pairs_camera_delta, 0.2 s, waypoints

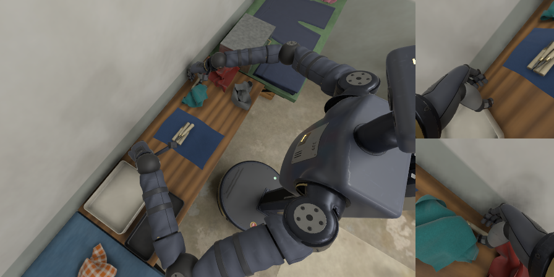R -68 -323 1041, -10 36 93, -89 -45 8, 29, tips 15 25 125, 21 69 125, 4 69 125, -13 69 122, -28 71 109. L -252 71 790, -7 38 92, 63 74 -26, 40, tips 15 -19 124, 21 -75 126, 4 -74 126, -13 -75 122, -28 -77 109. Base. Camera 876, 7 -38 -92

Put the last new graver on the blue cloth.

R: position x=-1 y=+4 z=+10 grip=-1 thumb thumb_x=-1 thumb_y=+1 thumb_z=+0 index index_x=+0 index_y=+0 index_z=+0 middle middle_x=+0 middle_y=+0 middle_z=+0 ring ring_x=+0 ring_y=+0 ring_z=+0 little little_x=+0 little_y=-1 little_z=+0 | L: position x=+0 y=+0 z=+0 grip=+1 thumb thumb_x=+0 thumb_y=+0 thumb_z=+0 index index_x=+0 index_y=+0 index_z=+0 middle middle_x=+0 middle_y=+0 middle_z=+0 ring ring_x=+0 ring_y=+0 ring_z=+0 little little_x=+0 little_y=+1 little_z=+0 | base forward=+0 left=+0 turn_left=+0.0
